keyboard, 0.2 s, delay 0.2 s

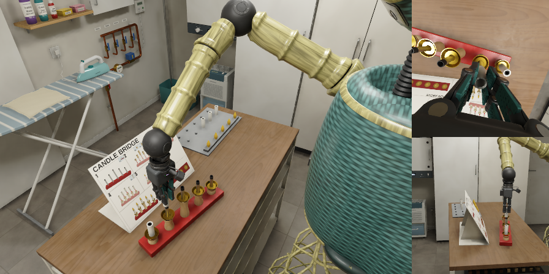R -150 740 655, 0 100 0, -69 0 -72, 17. Base. Camera 947, -1 60 80, 100 1 0

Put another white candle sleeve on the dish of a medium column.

> f24 x17
